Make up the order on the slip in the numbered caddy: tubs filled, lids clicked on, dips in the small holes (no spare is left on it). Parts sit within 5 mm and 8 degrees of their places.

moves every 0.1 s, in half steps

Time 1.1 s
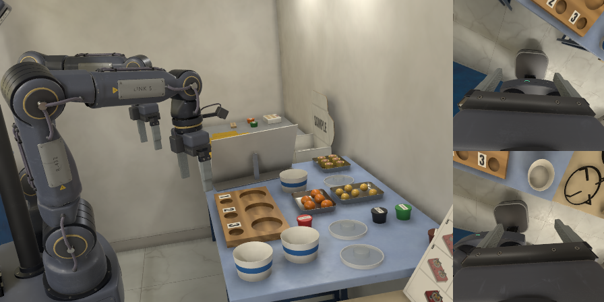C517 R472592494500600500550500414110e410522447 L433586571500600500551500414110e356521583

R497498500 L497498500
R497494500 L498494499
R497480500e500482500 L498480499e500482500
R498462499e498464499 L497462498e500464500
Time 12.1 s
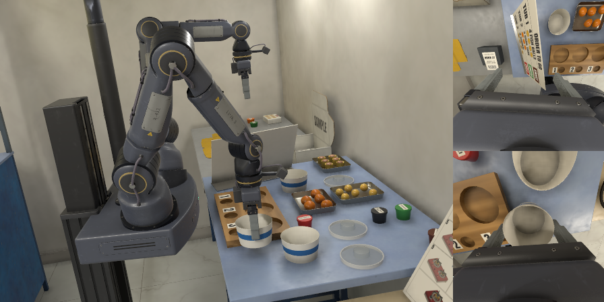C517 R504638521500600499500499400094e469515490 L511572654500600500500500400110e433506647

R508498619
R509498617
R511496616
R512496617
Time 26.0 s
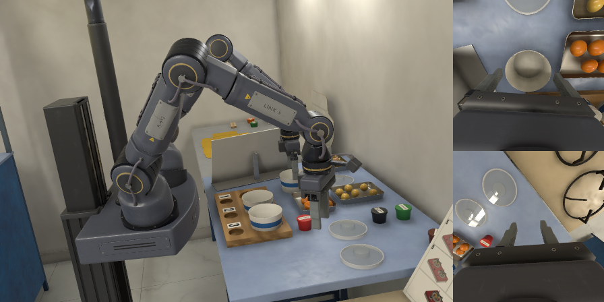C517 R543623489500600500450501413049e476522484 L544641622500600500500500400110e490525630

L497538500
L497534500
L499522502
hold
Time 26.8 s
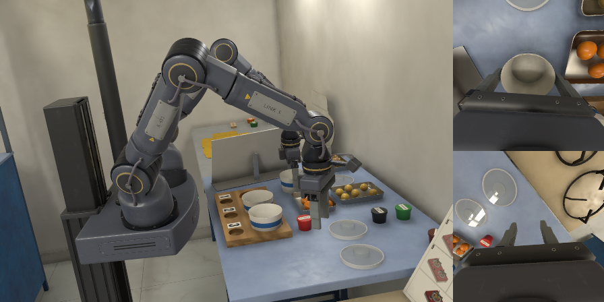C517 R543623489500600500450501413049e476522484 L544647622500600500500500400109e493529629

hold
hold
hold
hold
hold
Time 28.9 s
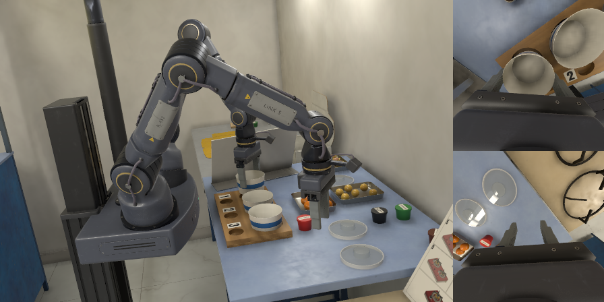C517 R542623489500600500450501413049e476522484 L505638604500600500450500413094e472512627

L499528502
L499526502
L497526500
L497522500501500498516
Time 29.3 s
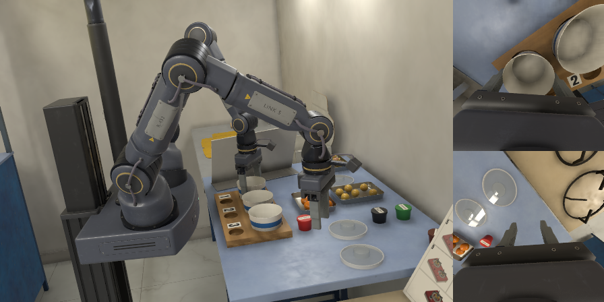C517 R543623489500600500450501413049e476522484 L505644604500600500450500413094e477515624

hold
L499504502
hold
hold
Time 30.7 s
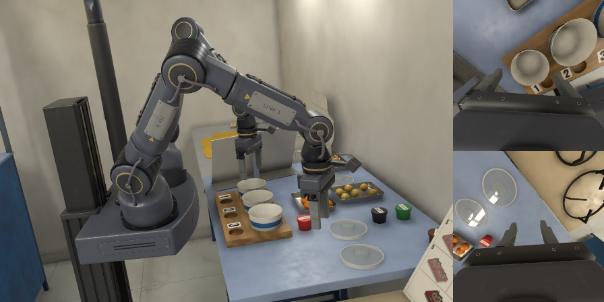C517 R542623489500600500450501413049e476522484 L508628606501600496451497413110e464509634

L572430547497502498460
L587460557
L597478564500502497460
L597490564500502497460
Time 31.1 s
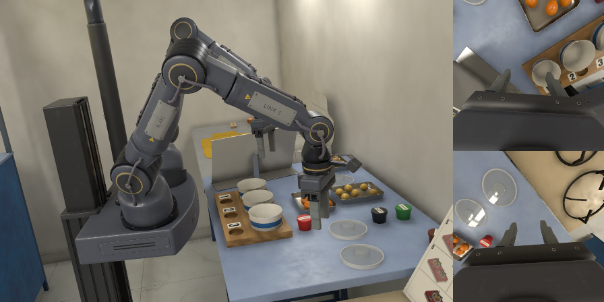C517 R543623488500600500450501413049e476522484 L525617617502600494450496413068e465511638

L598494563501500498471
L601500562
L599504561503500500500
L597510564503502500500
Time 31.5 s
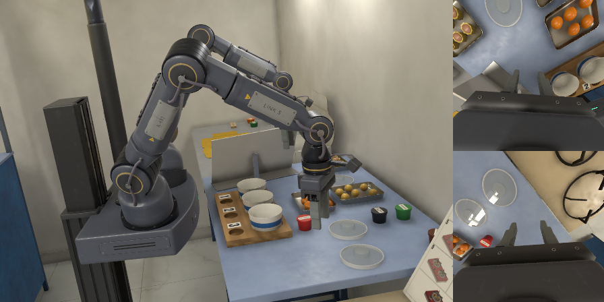C517 R543623489500600500450501413049e476522484 L546617629502600495450496414039e478518640

L596516566504506501500
L589526568503508502500
L585532570504508501500
L577540577503506500500
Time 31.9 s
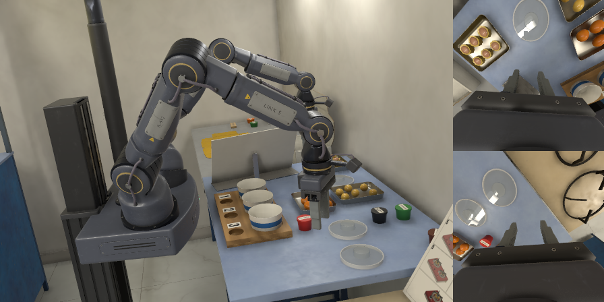C517 R543623489501600500450501413049e476522484 L562621641500600497446497416039e492532642

L569546582502504497500
L560554587501504496500
L553556587
L541550576501502496500
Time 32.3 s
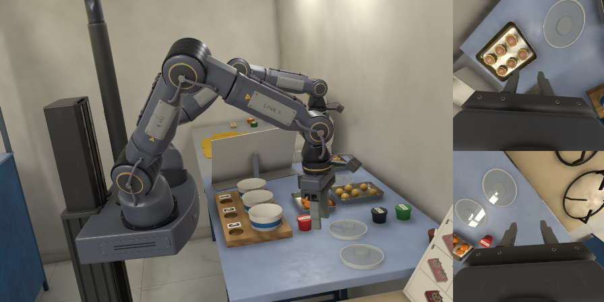C517 R543623489501600500450501413049e476522484 L577633660501600497443498418039e503551647

L532542562
L517522534
L506508512
hold
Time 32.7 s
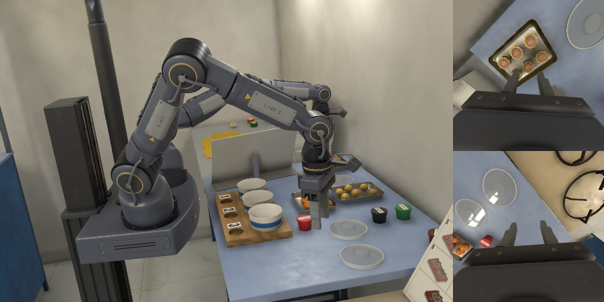C517 R543623489500600500450501413049e476522484 L582639669502600498443499418039e507563650

L498498499501500498500
L497498500
hold
L498502499
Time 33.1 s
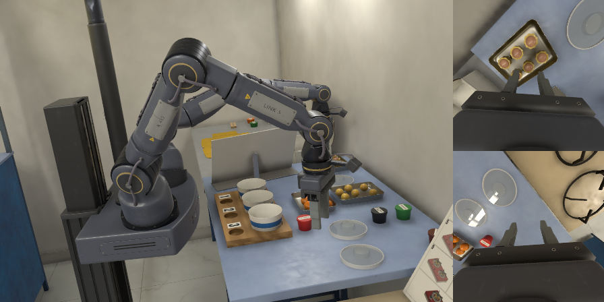C517 R543623489500600500450501413049e476522484 L582639669502600498443500418039e507562650

L500522497
L500544497
L500552497
L500546500501500498500
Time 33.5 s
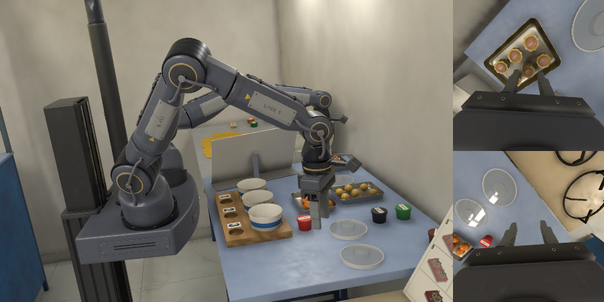C517 R543623489500600500450501413049e476522484 L583646669502600498443500418039e508567650

L498526499
hold
hold
L498498499500500500488
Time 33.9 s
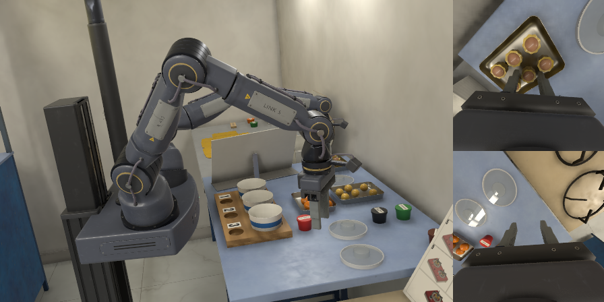C517 R543623489500600500450501413049e476522484 L583650669503600499443501418039e508568650

hold
hold
hold
hold
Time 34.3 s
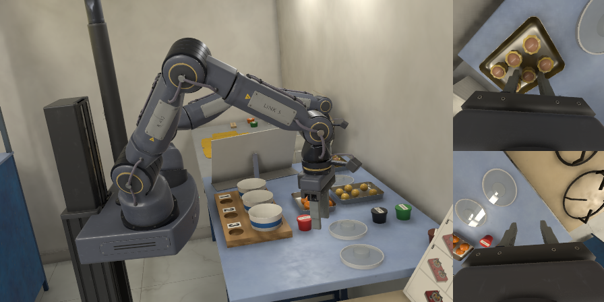C517 R543623489500600500450501413049e476522484 L583650668503600498443500418039e508569649

hold
hold
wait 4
L496498499
L494498498
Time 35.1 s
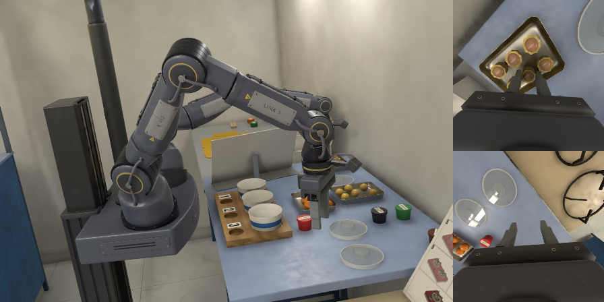C517 R543623489500600500450501413049e476522484 L583650668503600498443500418029e508569649

hold
hold
hold
L498462499
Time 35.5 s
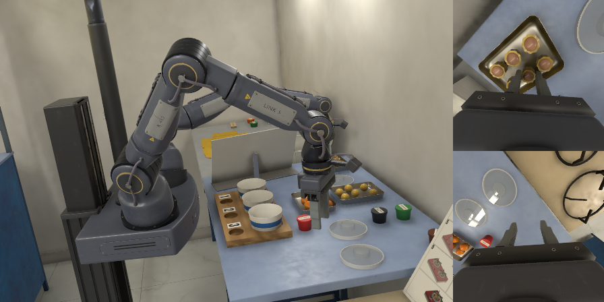C517 R543623489500600500450501413049e476522484 L582650668503600498443500418029e508568650

L497426493498502499500
L489398477498504499500
L474404457500508500500
L461420435500512500500
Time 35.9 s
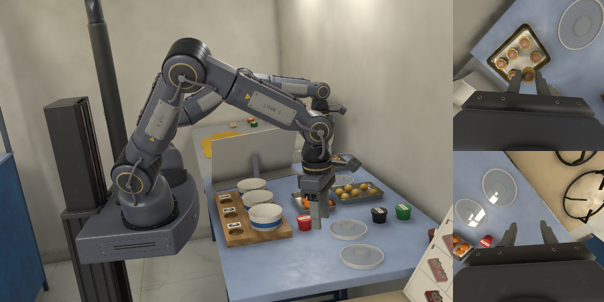C517 R543623489500600500450501413049e476522484 L581633664503600498441500420029e504555648

L450442415500514500500
L442470402500516500500
L441488397500518500500
L441498397499520502500
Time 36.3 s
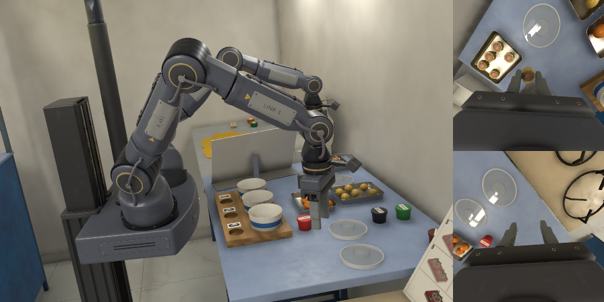C517 R542623489500600500450501413049e476522484 L570626645503600498432501427029e496536643

L441502397499518502500
L441502397499518502500
L441502397500518500500
L440502398500518500500
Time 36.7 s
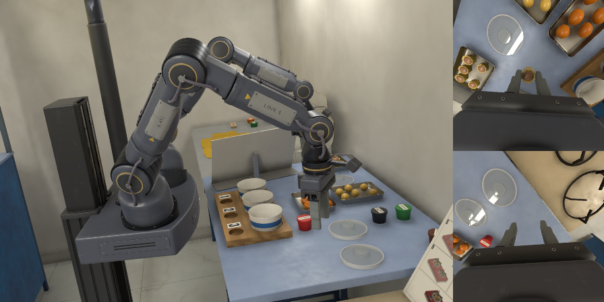C517 R543623489500600500450501413049e476522484 L559626624503600497423500436029e490528637

L440502398500518500500
L442502399499520502500
L443502398499518502500
L440502395500518500500
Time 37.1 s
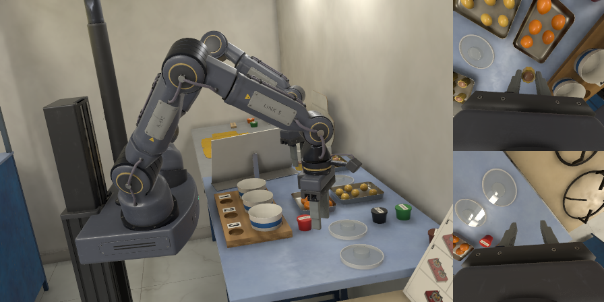C517 R543623489500600500450501413049e476522484 L547627603502600497415500447029e487523629

L442502399500518500500
L441502397500520500500
L442502399499518502500
L442502399499518502500
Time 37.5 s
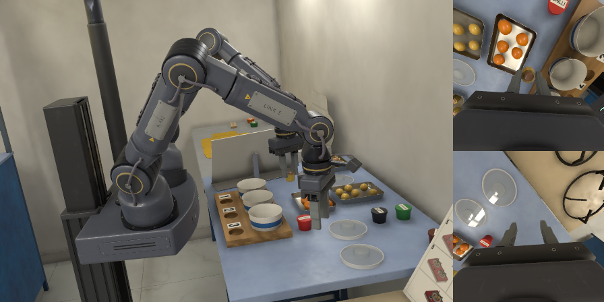C517 R543623488500600500450501413049e476522484 L537628584502600497410501457029e485520620

L441504397500518500500
L442502399500518500500
L440502398498518499500
L440502398497520500500
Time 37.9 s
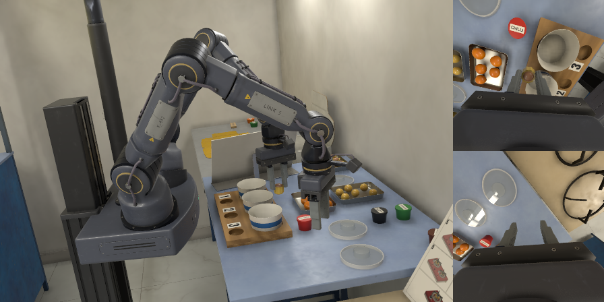C517 R543623488500600500450501413049e476522484 L524629561501600497404500471029e484520609

L442502402499518502500
L453500417500514500500
L462500436500512500500
L479500468
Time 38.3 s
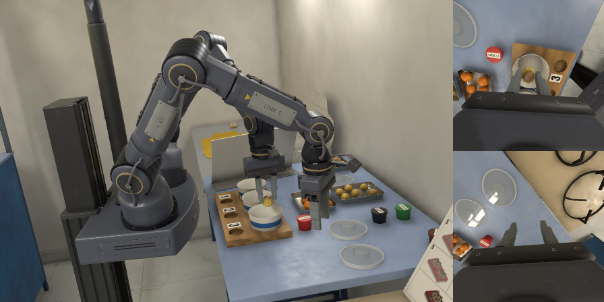C517 R543623488500600500450501413049e476522484 L515629543501600497402500481029e483522598

L491500489
hold
L499498502498500499500
hold
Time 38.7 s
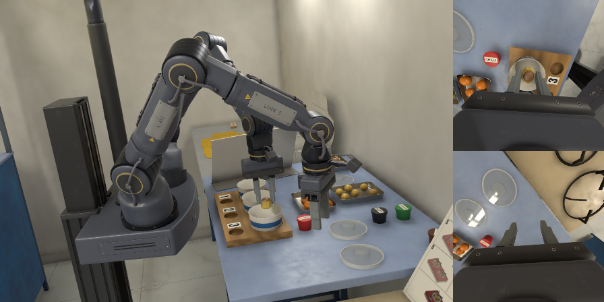C517 R543623488500600500450501413049e476522484 L514629541500600496402500482029e483522597

hold
hold
hold
L498500503
L499500504
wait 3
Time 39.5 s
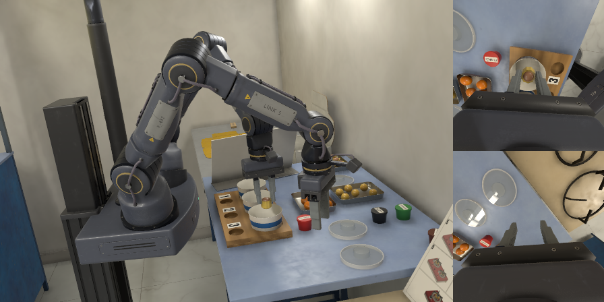C517 R543623488500600500450501413049e476522484 L514629542501600496402500482029e483522597

L494508523
L490516542502500501500
L488520551
L492522546
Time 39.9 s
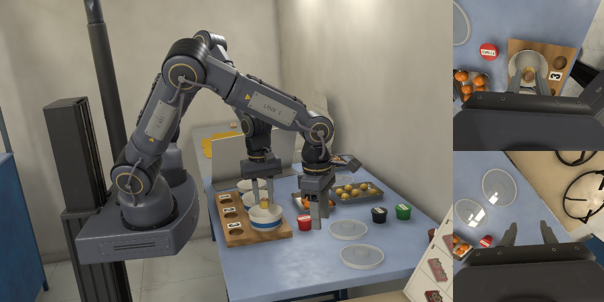C517 R543623488500600500450501413049e476522484 L513632548500600497402500482029e483521600

L492534536
L494546525
L496550512
L499546504
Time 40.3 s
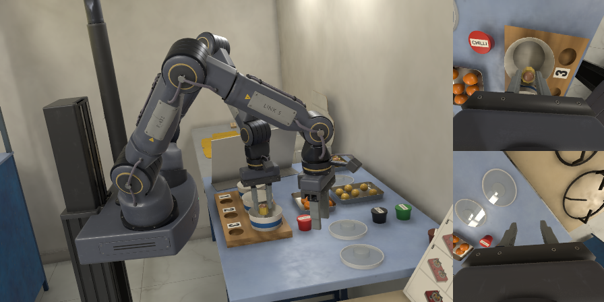C517 R543623488500600500450501413049e476522484 L512641553500600497402499482029e486523600

L497540500
L497532500498500499506
L498518503
L498506503
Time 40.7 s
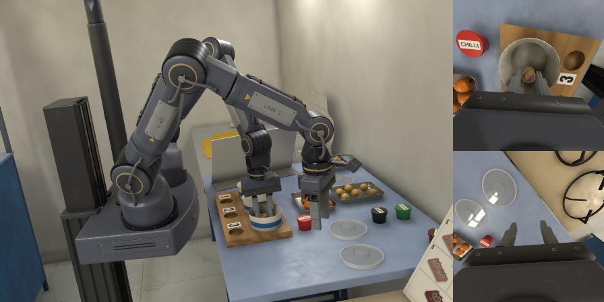C517 R543623488500600500450501413049e476522484 L512648553500600496402500482031e488527597

hold
hold
hold
hold
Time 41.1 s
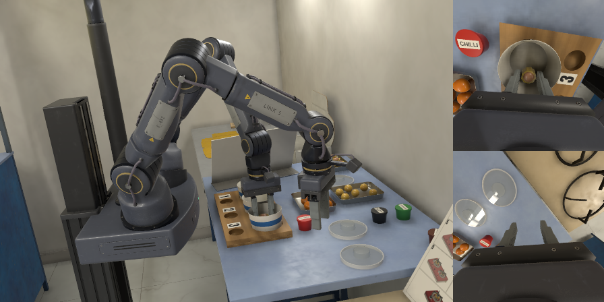C517 R543623488500600500450501413049e476522484 L512648553500600496402500482035e488527597

L499464502501500498500
L503428502501502498500
L515400513501504498500e465458546
L532404530502506501503e473466555
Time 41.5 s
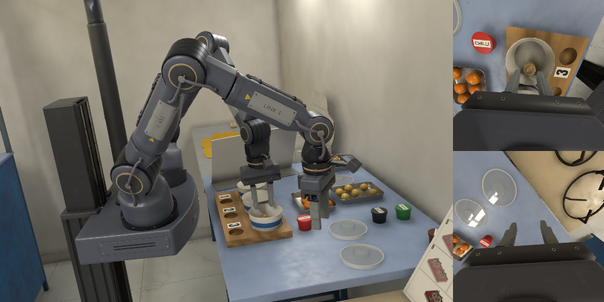C517 R542623488500600501450501413049e476522484 L513636554501600497401501484035e484521602

L557430551502512501500
L576466566500516500500
L589492578500518500500
L591502580501518498500
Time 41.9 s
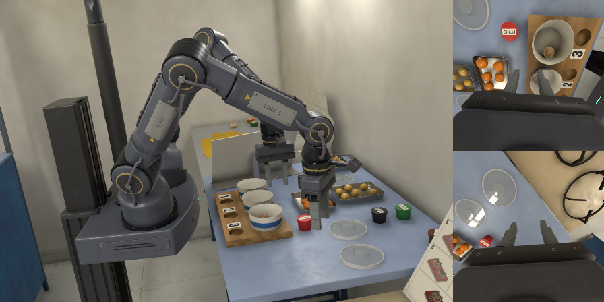C517 R543623488500600500450501413049e476522484 L527627566500600497400500494038e485520614

L591506580501518498500
L589506578501518498500
L588508580501518498500
L587508584501518498500
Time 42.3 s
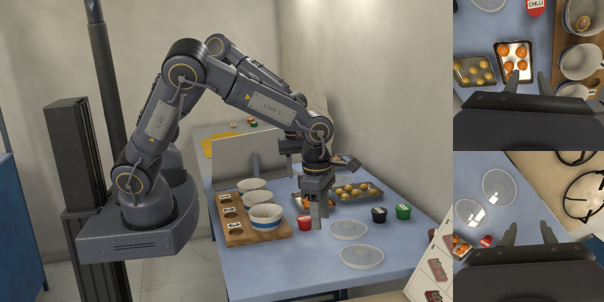C517 R543623488500600500450501413049e476522484 L543628580500600498400501505038e492527622

L582508588503518500500
L574506592503518500500
L565506595501518498500
L560506602501518498500
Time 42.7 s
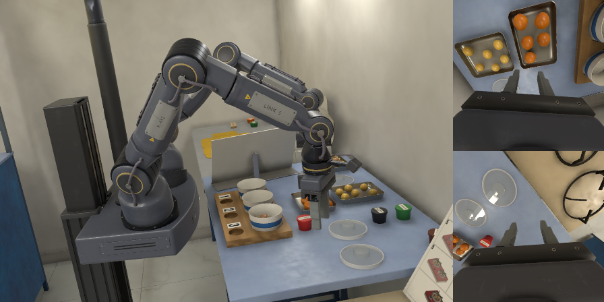C517 R543623488500600500450501413049e476522484 L562630601500600499402500519038e498535630

L553506604501518498500
L548506608501518498500
L542506609500518500500
L539506614500518500500
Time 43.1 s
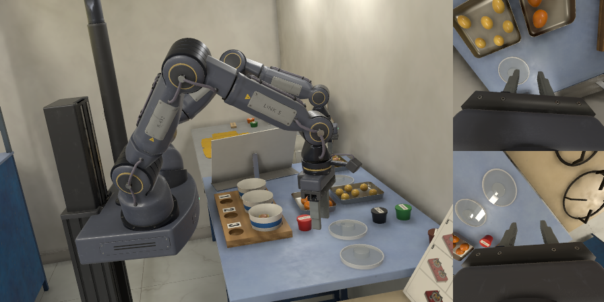C517 R543623489500600500450501413049e476522484 L572631622500600499405501532038e501542639

L537508613501518498500
L537508613501518498500
L537510613503518500500
L536512607503518500500
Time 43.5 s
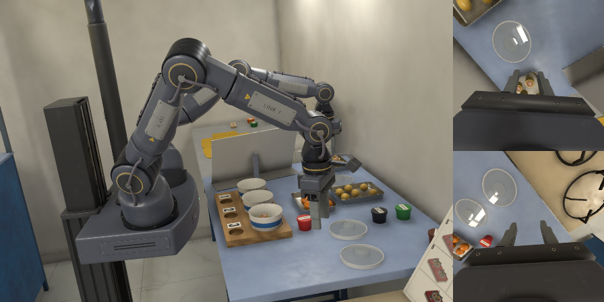C517 R543623489500600500450501413049e476522484 L580633645500600500410500543038e504553646

L527524586501514498500
L518534554501510498500
L507526525
L501508508
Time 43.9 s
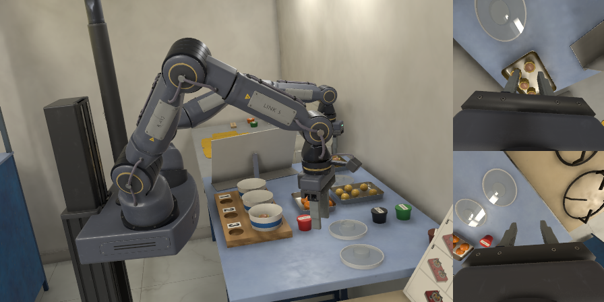C517 R543623489500600500450501413049e476522484 L585639658500600500414500550038e508564649

hold
hold
hold
hold
L498498496
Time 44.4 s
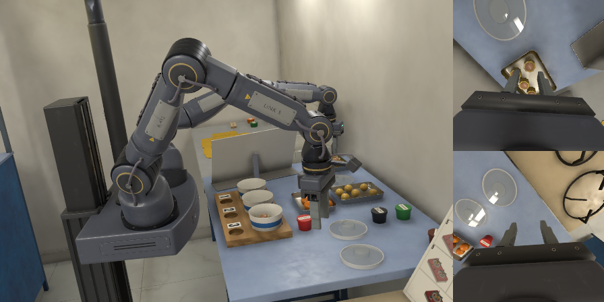C517 R543623489500600500450501413049e476522484 L585639658501600501414500550038e508564649

hold
hold
hold
L496522502499506502500
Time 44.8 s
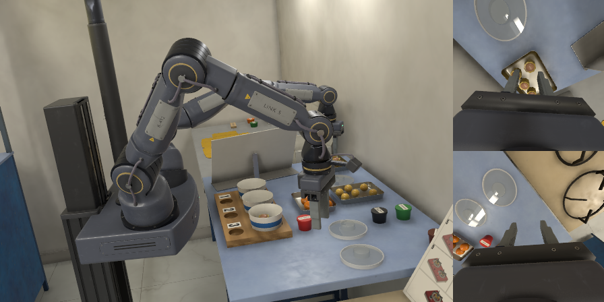C517 R543623489500600500450501413049e476522484 L585639658501600501414500550038e508564648

L494546505499510502500
L494558505
L496548502
L497528498
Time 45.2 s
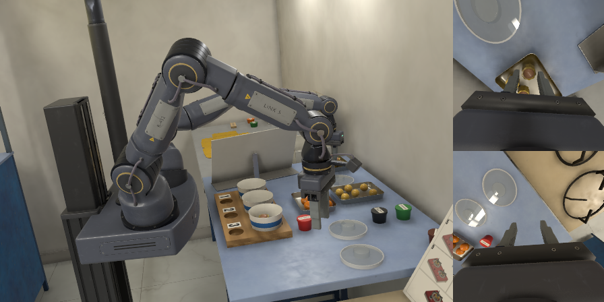C517 R543623489500600500450501413049e476522484 L584650659500600500416500554038e509570649

hold
hold
L497498500500500500489
hold
hold
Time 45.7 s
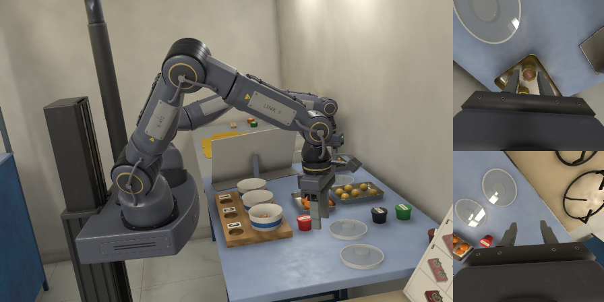C517 R543623489500600500450501413049e476522484 L584650659500600500416500554035e509571649

hold
hold
hold
L493468490
L489440475500498500500
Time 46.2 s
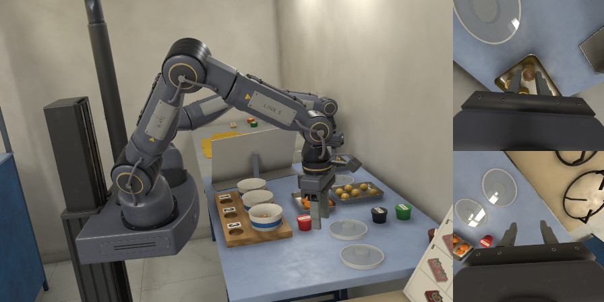C517 R543623489500600500450501413049e476522484 L584649658499600500416500554029e509569649

L476434444500492497500
L464456416500486500500
L459474399500482500500
L458484394500482500500
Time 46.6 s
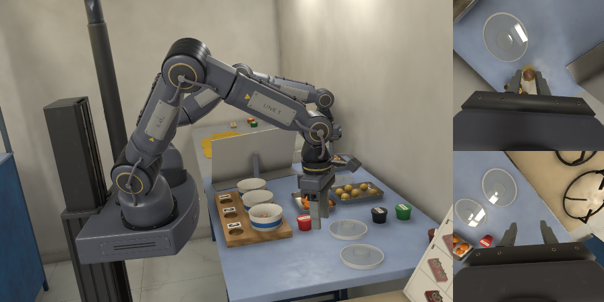C517 R542623489500600500450501413049e476522484 L578639643500600500412500547029e504553646

L454490396500482500500
L453490397499482502500
L448490397499482502500
L448490401500482500500
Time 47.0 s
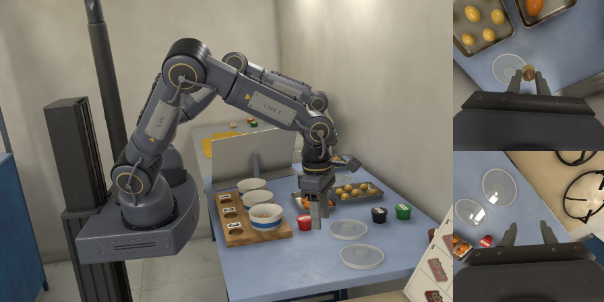C517 R543623489500600500450501413049e476522484 L569637622500600500406500535029e501542639

L444488403500482500500
L438488401500482500500
L434490406499482502500
L432490410499482502500
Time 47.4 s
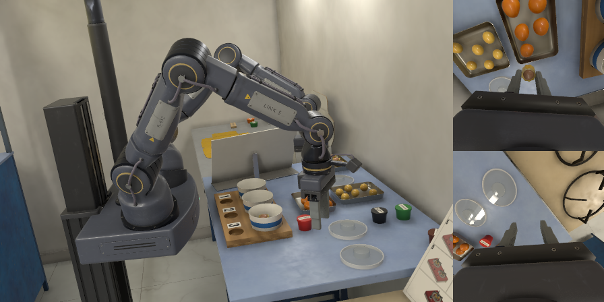C517 R543623488500600500450501413049e476522484 L557635602500600500403500523029e497534630

L430490408498482499500
L431490411498482499500
L431490411500482500500
L431490411499482502500
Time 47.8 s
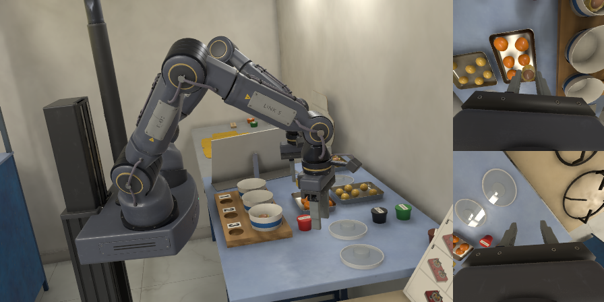C517 R542623488500600500450501413049e476522484 L545634586501600500401501511029e493527621

L429490410500482500500
L428490412500482500500
L429490410500482500500
L431490411499482502500
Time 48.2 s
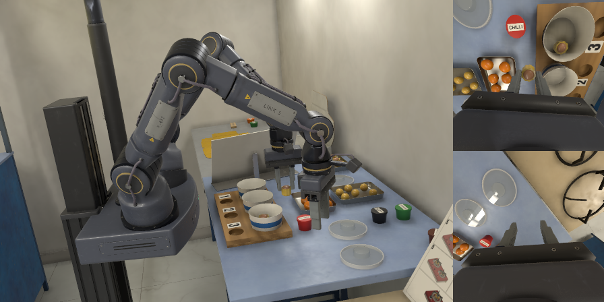C517 R543623488500600500450501413049e476522484 L529632565501600501400501497029e488523609

L431490411499484502500
L430490416499484502500
L441492428500486500500
L455494446500488500500
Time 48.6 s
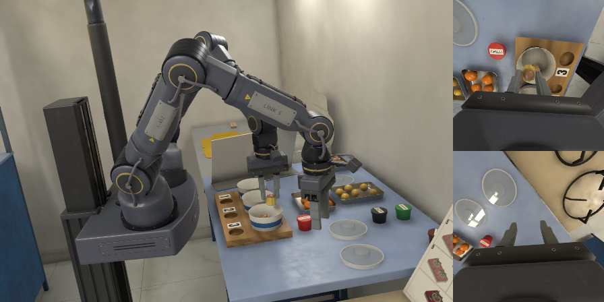C517 R543623488500600500450501413049e476522484 L518630549500600500401500487029e483522598

L477496471
hold
hold
hold
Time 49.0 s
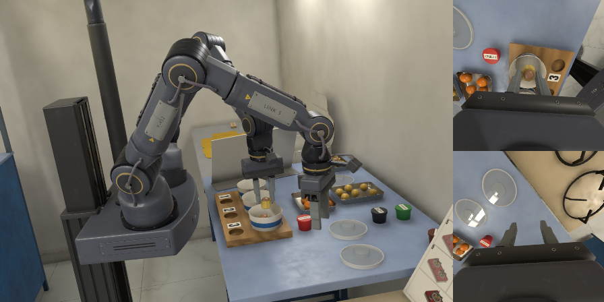C517 R543623488500600500450501413049e476522484 L514630543500600501401500483029e482522595

L498498503498500499500
hold
L499510502
L498532499
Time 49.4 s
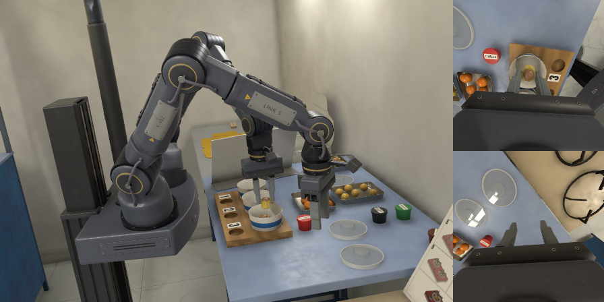C517 R542623488500600500450501413049e476522484 L514630543500600500401500483029e482522595

L498550499
L499556502
L499552502
L498542503
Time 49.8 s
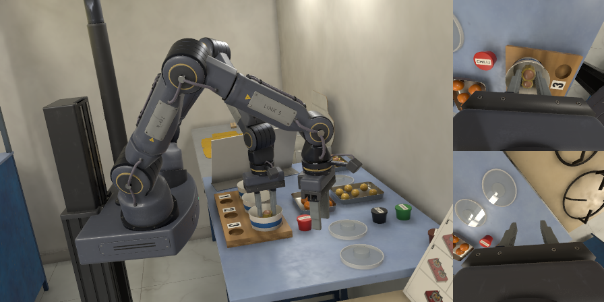C517 R543623488500600500450501413049e476522484 L514641543500600500401500483029e486527591

L499534502
L499530502
L499522502498500499506
hold
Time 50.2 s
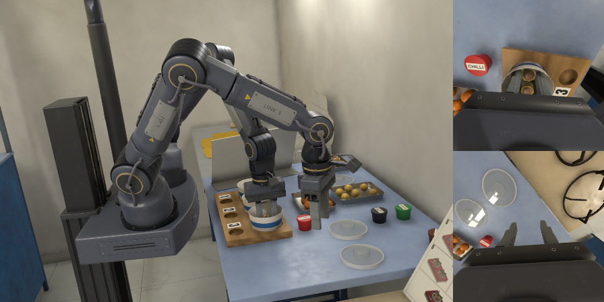C517 R543623488500600500450501413049e476522484 L514647543500600500402500483029e488530588

L498500503
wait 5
L498500503
hold
hold
